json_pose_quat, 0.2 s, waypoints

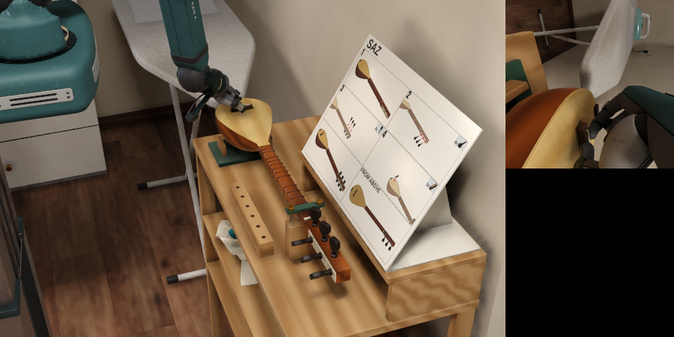R 487 444 917, 71 1 -70, -5 100 -4, 2, tips 17 34 106, 19 57 108, 6 45 62. Base. Camera 167 -1076 1770, 18 81 -56, 97 -24 -3
{"arm": {"position": [0.487, 0.444, 0.917], "rotation": [0.386, -0.028, 0.922, -0.008], "gripper": 0.002, "thumb": [0.017, 0.034, 0.106], "index": [0.019, 0.057, 0.108], "middle": [0.006, 0.045, 0.062]}, "base": [0.000, 0.000, 0.000]}

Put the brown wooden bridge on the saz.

{"arm": {"gripper": 0.000, "thumb": [0.017, 0.034, 0.105], "index": [0.019, 0.056, 0.107], "middle": [0.006, 0.045, 0.063]}}
